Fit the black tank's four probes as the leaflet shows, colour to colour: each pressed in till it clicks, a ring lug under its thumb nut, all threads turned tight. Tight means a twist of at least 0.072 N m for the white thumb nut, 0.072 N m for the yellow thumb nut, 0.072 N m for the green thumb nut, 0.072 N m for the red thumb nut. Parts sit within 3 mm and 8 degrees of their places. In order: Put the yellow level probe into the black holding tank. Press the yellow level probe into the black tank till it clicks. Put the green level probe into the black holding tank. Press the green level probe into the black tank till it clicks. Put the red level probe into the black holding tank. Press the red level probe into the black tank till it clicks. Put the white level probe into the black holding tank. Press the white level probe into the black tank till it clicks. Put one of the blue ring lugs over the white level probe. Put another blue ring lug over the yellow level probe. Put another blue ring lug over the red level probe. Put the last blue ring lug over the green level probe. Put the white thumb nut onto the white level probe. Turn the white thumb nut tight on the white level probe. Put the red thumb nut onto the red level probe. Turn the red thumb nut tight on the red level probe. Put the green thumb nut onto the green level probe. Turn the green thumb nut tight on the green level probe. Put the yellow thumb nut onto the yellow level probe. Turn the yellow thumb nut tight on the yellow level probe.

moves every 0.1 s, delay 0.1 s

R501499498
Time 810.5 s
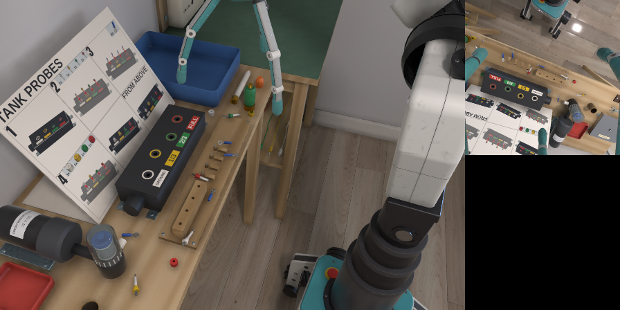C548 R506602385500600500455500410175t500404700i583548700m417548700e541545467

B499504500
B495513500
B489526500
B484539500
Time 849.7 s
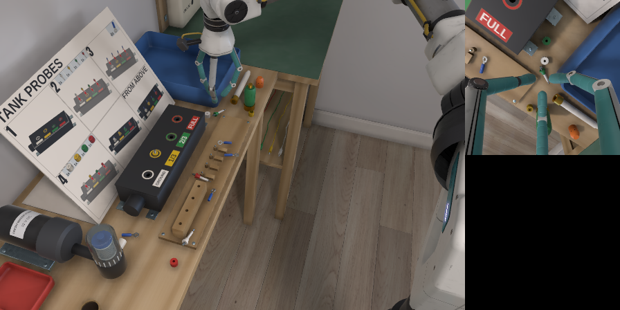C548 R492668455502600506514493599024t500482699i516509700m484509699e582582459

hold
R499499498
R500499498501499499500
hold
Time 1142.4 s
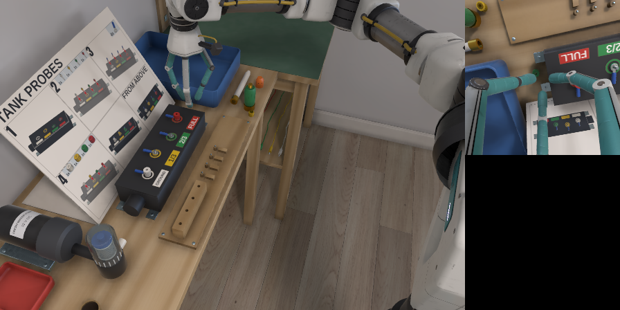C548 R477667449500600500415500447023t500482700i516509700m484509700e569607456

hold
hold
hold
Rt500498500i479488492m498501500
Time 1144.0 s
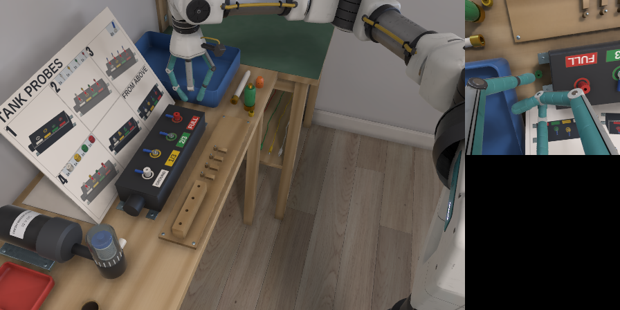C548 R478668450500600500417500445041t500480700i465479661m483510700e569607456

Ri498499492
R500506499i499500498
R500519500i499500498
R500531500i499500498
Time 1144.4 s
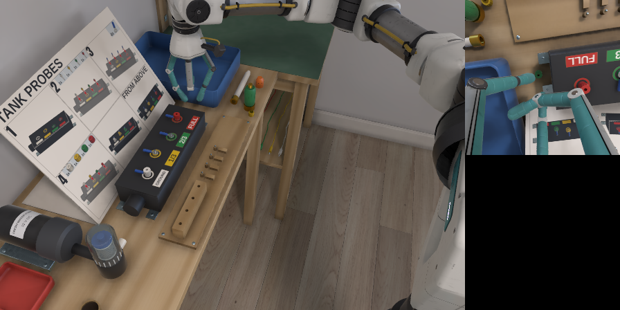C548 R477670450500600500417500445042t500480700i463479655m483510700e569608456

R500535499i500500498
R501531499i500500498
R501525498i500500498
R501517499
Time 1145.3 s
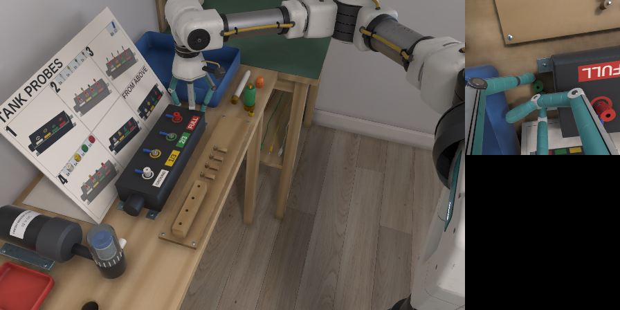C548 R477684450500600500417500445043t500480700i462478648m483510700e570614456

Rt500503501i500500498m503499501
Ri500500498
Rt500503500i500500498m503498500
Rt500505499i500500497m504497499
Rt500505499m504497499
Ri500500498m504498500
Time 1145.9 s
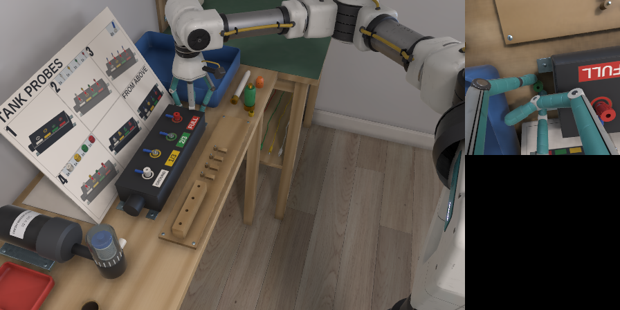C548 R477684450500600500417500445037t500485700i462478645m487508700e570614456

Rt500504500i500500498m504498500
Ri500500498m504497500
Rt500504499i500500497m504495498
Rt500505499m504494498
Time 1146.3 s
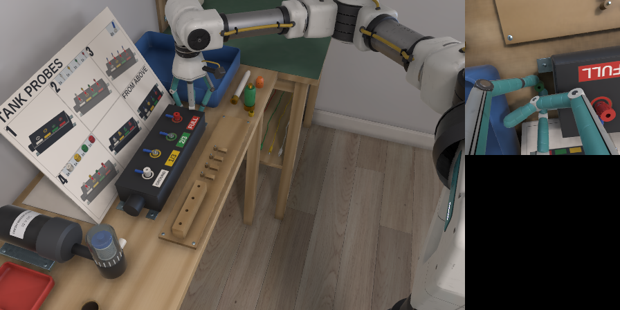C548 R477684450500600500417500445034t500487700i461478642m489508701e570614456

Rt500506498i500500497m503493498
Ri500500497m504493498
hold
hold
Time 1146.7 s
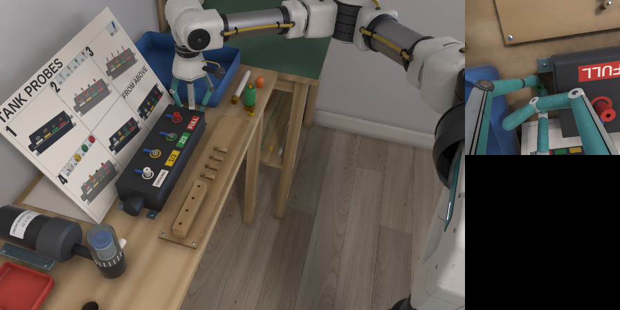C548 R477684450500600500417500445034t500488700i461478638m489508701e570614456

R500496498
R500492498
R500487498
R501483499
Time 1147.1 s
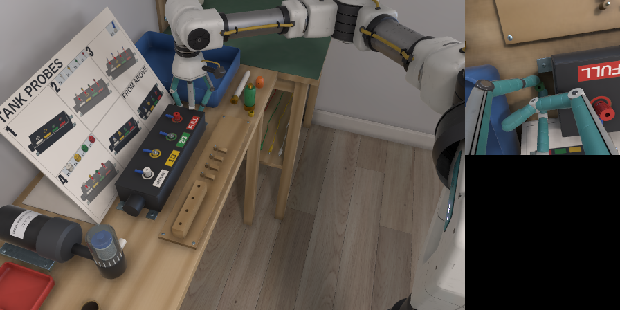C548 R477683450500600500417500445034t500488700i461478638m489508701e569613456

R501480499
R501479499
R501483499
hold
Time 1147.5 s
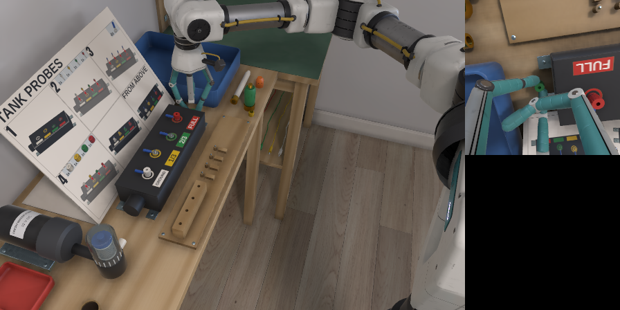C548 R478677450500600500417500445034t500488700i461478638m489508701e569611456

R500495499
hold
hold
R507487495e504494502
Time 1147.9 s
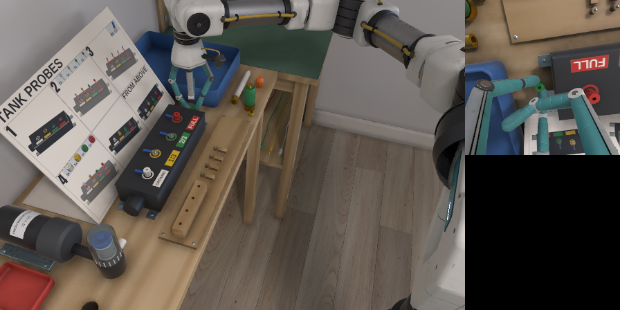C548 R477675450500600500417500445034t500488700i461478638m489508701e569611456

R514474490e511487505
R522459482
R525452473500502500500
R518456460500510500500
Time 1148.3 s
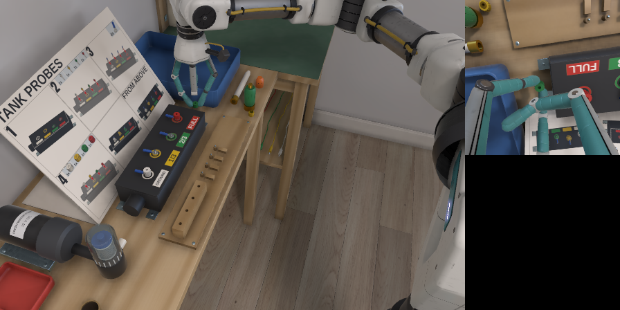C548 R482667447500600500417500445034t500488700i461478638m489508701e574606458

R507466449500518499500
R489482443500523499500
R472496444500524499500
R459506453499520499500e452503480
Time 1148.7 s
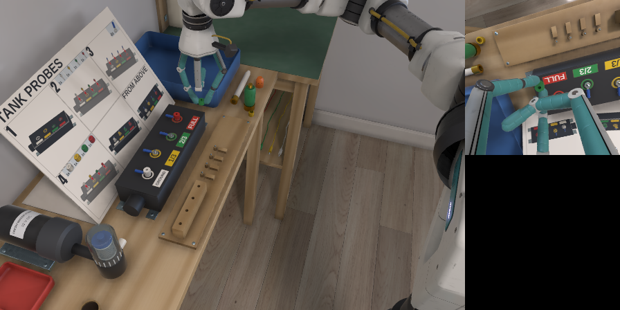C548 R483657432500600501408500461034t500488700i461478638m489508701e567604456

R454512464499515500500e453504478
R461516475
R473518483500505501500
R486514490
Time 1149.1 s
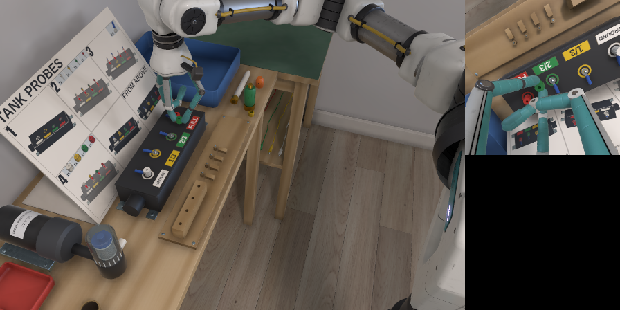C548 R469662420501600500403501477034t500488700i461478638m489508701e554605449

hold
hold
R501500498
hold
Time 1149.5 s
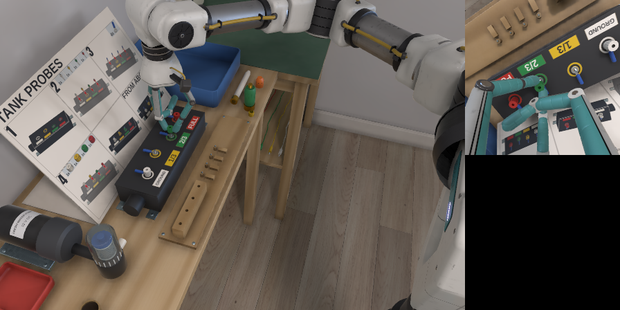C548 R467664419500600500402500478034t500488700i461478638m489508701e553606449

hold
hold
R500501499
R500503499
R500504499
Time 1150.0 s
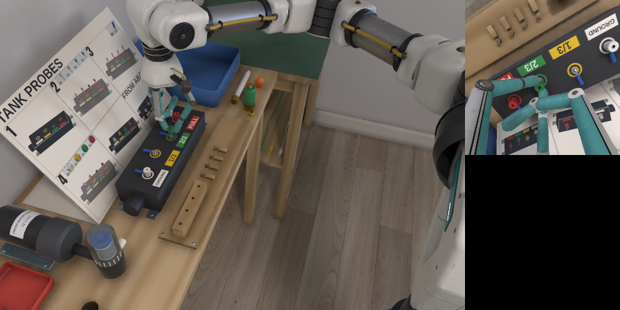C548 R467665419500600500402500478034t500488700i461478638m489508701e553607449

R500504498500502500500
R500502498500511500500
R499501498500522500500
R499499499500531500500
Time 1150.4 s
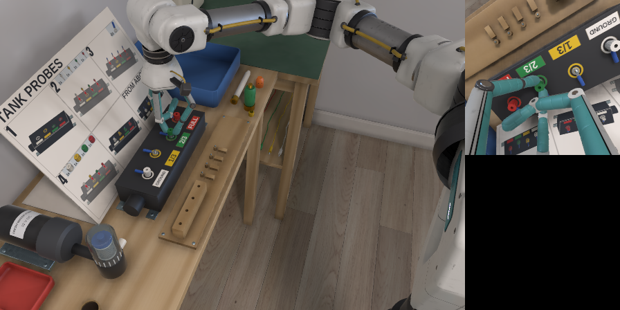C548 R467667419500600500401500484034t500488700i461478638m489508701e553607449

R499499499500536500500
R499499500500537500500e499500500
R499499500500538500500
R499499500501538500500
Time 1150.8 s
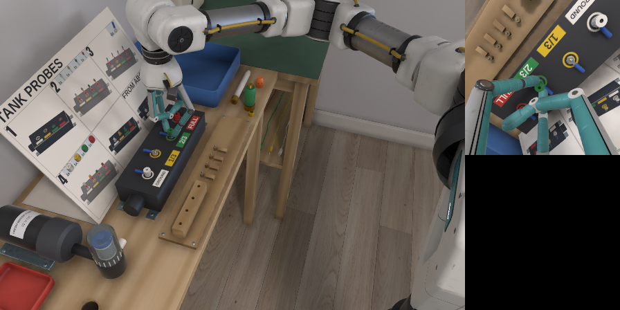C548 R466667419500600500403500523034t500488700i461478638m489508701e552608448

R499499500501538500500
R499499500500538500500
R499499501500538500500
R500499501500538500500
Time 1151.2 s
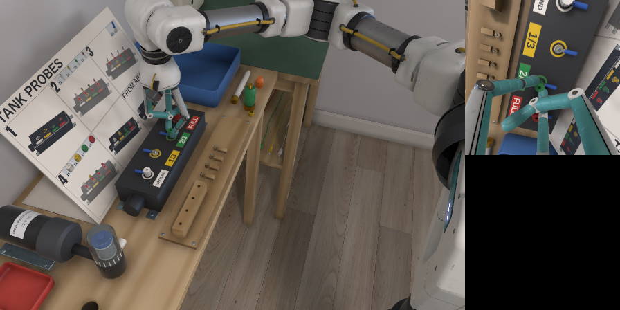C548 R466667419500600500421500561034t500488700i461478638m489508701e552608448

R500499501500538500500e501500500
R500499501500538500500
R500499501500538501500
R501499501501538500500
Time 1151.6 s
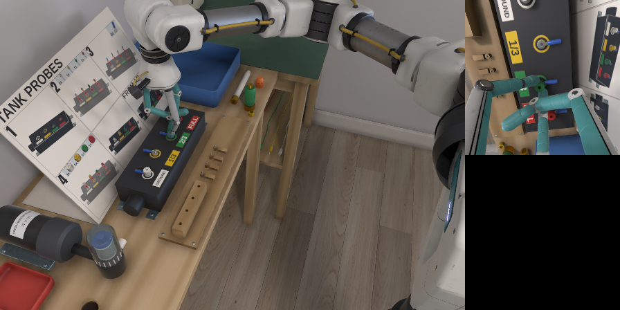C548 R465667420500600500454500589034t500488700i461478638m489508700e552608448

R501499500501536500500
R501499500500526500500
hold
hold
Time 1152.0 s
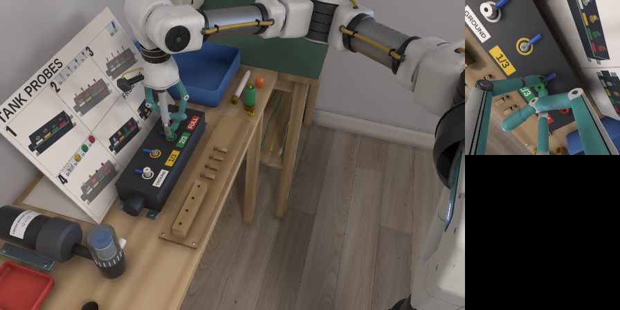C548 R465667420500600500489500599034t500488700i461478638m489508700e552609448

hold
hold
Rt500498499i500500497m497502500
Rm498501499
Rt500498499
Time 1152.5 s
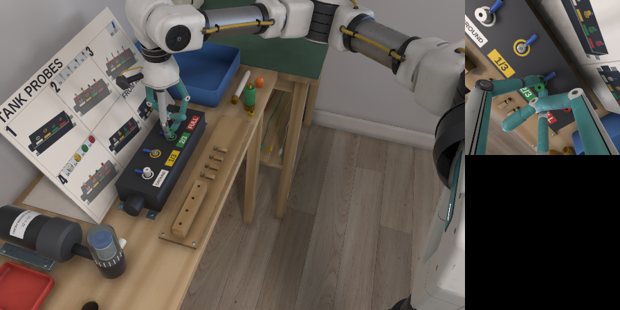C548 R465667421500600500491500600035t500487700i461478636m488509700e552609448

Rt500497499i500500497m496502500
Rt500496501m497501501
Rt500495501
Rt500496501i500500497m499500500
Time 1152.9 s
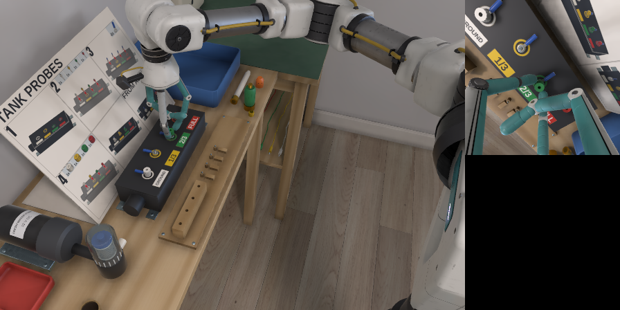C548 R465667421500600500491500600041t500482700i461478633m484510700e552609448

Rm499500499
hold
Ri500500498
Ri500500498m499500500
Ri500500498
Ri500500498
Ri500500498
R500495498i500500498
R500489498i500500498
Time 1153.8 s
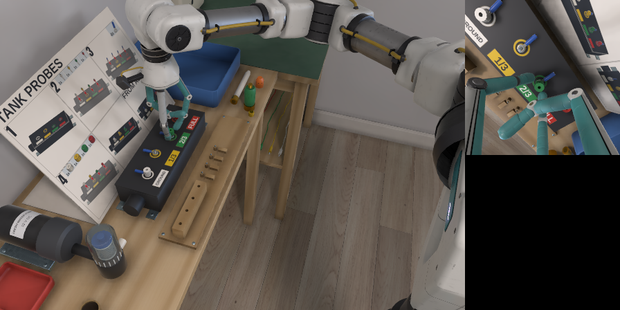C548 R465667421500600500491500600043t500480700i462478627m483510700e552609448

R500484498i500500498
R501482499i500500498
R501484499i500500498
Ri500500498
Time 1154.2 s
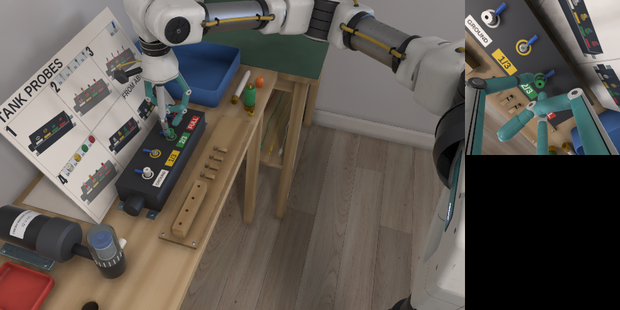C548 R465662420500600500491500600043t500480700i462478625m483510700e552607448

Ri500500498
hold
hold
Rt500503500i509505533m502499500
Rt500505498i552530576m506496498
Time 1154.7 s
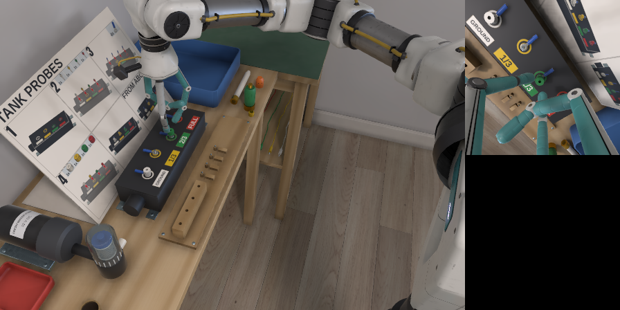C548 R465661420500600500491500600043t500480700i462478623m483510700e551607448

Rt500502500i553530570m502499500
Ri539523536
Rt500499501i515508507m498501501
hold
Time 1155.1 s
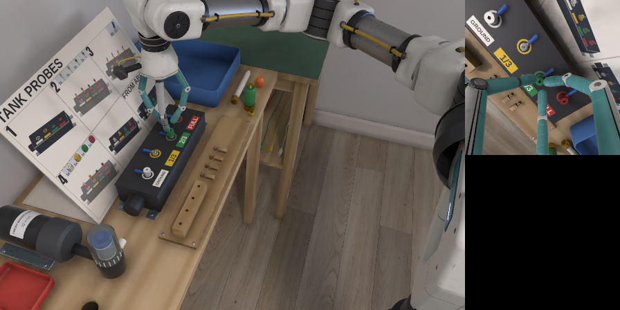C548 R465661420500600500491500600019t500482700i512507697m486508699e551607448

Ri503502502
hold
hold
R504505498
R506511497
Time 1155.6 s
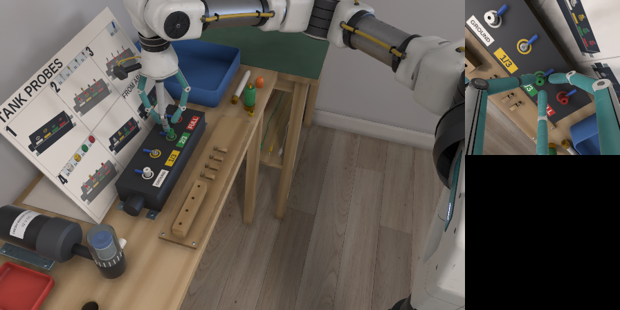C548 R465661420500600500491500600022t500482700i515509699m485508699e551607448

R506516497
R504516498
R502512499
hold
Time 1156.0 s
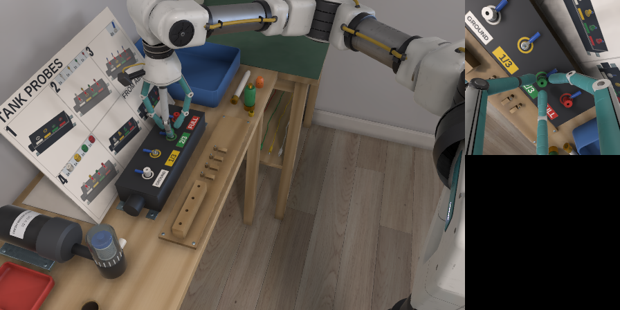C548 R467666420500600500491500600022t500482700i515509699m485508699e553610449

hold
hold
R500499498
hold
R500499498500488500500t500501500i499499500e498496500
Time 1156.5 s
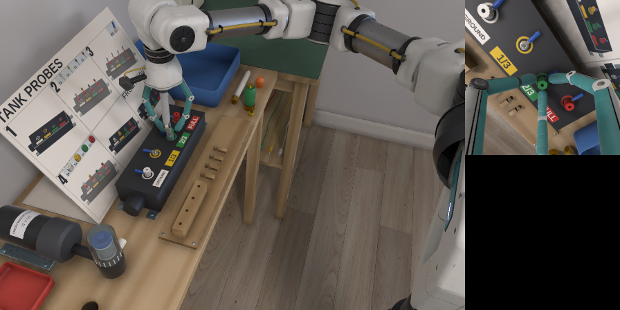C548 R467667420500600500491500600022t500482700i515509699m485508699e553610449

R500498498500466500500
R500498499500445500500
R501498499500432500500
R501499499501428500500e499497500
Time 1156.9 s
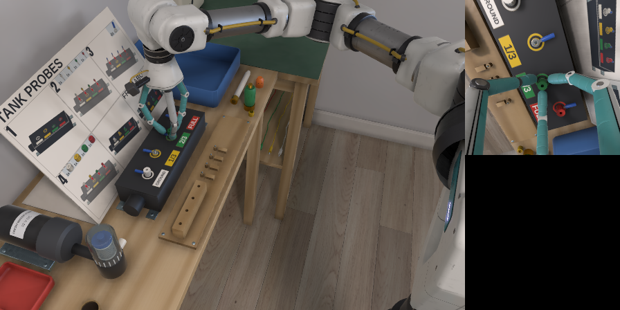C548 R467667420500600500445500584020t500483700i514508699m485508699e553609449

R501499499501426500500
R500498498500426500500
R501499498500426499500
R500499499500426500500e501496501
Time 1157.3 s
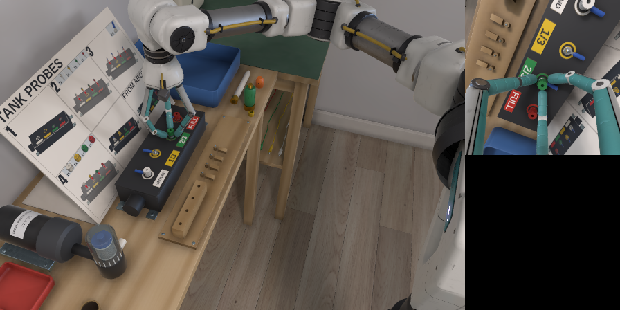C548 R467667420500600500401500517020t500483700i514508699m485508699e553608449

R500499499500426500500
R500498499500426500500
R501498499500426500500
R501499498500426500500
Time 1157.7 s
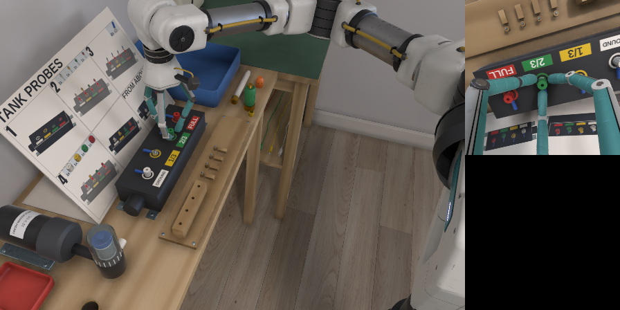C548 R467667420500600500421500438020t500483700i514508699m485508699e553607449

R501499499500426500500e499497500
R501499499500426500500
R500498499501426500500
R501499498501426500500
